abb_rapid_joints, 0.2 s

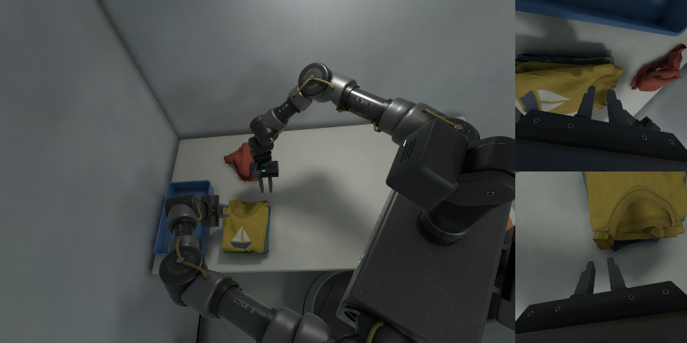R joints 91 18 -130 77 -38 28 -144, 548 -139 86, -20 33 -92, 86 51 0, 23. L joints 83 9 -109 56 -49 28 -9, 625 33 120, -8 -50 -86, 46 -79 41, 23. Torso joints 797. Base. Camera 152 286 1074, 40 -40 -83, -83 -53 -14
T_ROB_R: MoveAbsJ [91.3,17.9,-129.9,77.3,-38.1,28.4,-143.7], vmax, fine, tool0;
T_ROB_R: g_MoveTo 23.1;
T_ROB_L: MoveAbsJ [83.3,9.2,-108.6,56.0,-48.6,27.8,-8.9], vmax, fine, tool0;
T_ROB_L: g_MoveTo 22.9;
Set_torso [796.7];
Set_base [0.0,0.0,0.0];

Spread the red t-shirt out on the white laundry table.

T_ROB_R: MoveAbsJ [94.2,19.4,-128.5,81.2,-42.4,23.7,-137.4], vmax, fine, tool0;
T_ROB_R: g_MoveTo 26.1;
T_ROB_L: MoveAbsJ [86.8,11.1,-108.7,63.7,-51.4,23.1,-7.7], vmax, fine, tool0;
T_ROB_L: g_MoveTo 26.9;
Set_torso [794.7];
Set_base [-0.2,0.0,0.0];
